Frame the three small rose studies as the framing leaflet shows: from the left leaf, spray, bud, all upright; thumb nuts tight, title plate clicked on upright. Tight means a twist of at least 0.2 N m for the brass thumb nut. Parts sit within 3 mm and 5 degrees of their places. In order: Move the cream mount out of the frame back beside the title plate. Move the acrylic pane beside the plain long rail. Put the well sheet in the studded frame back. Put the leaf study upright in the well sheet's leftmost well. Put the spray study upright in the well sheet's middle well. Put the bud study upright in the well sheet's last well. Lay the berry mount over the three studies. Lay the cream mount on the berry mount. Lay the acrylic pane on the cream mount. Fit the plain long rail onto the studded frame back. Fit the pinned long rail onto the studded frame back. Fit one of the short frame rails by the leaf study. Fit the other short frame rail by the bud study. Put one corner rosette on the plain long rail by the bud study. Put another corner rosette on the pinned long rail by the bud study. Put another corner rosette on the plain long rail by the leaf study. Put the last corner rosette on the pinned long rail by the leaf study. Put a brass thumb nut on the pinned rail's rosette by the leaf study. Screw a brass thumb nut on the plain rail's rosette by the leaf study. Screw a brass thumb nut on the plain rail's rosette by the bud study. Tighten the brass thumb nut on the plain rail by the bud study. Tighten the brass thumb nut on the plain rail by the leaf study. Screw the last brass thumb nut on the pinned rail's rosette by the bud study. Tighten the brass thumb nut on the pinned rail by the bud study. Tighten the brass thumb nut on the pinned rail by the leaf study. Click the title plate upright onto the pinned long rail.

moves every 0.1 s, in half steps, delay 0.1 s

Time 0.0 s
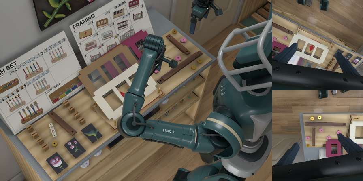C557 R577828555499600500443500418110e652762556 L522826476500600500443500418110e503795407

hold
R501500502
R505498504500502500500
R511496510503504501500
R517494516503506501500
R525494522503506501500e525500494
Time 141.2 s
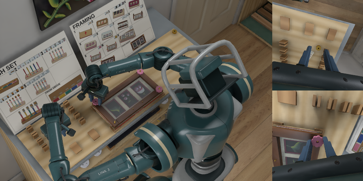C557 R464885485499600499410500543031e536831507 L431871431500600500426500433035e453822359

R500508500
R500514500
R500514500
R500510500
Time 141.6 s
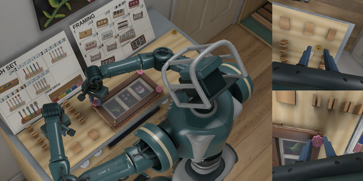C557 R464887485499600499410500544031e536832507 L431871431500600500426500433035e453822359

hold
hold
hold
R500500500500500500510
hold
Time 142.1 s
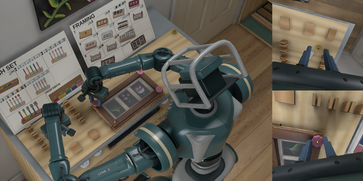C557 R464887485499600499410500544031e536832507 L431871431500600500426500433035e453822359

hold
hold
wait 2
R504482504500500500505
R510452512
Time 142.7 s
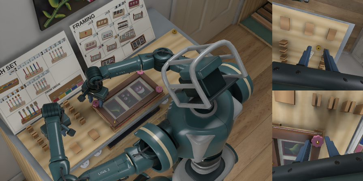C557 R464887485499600499410500543041e536831507 L431871431500600500426500433035e453822359

R528446531500504500500
R553470551500506500500
R568492568499506499500
R574500573499508499500
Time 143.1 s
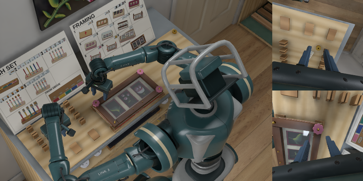C557 R472879493499600499411499546046e545829521 L431871431500600500426500433035e453822359

R576502571499508499500e569514573
R576502571500506497500e571512565
R574502573500506497500e576512559
R574500573500508500500e576508553
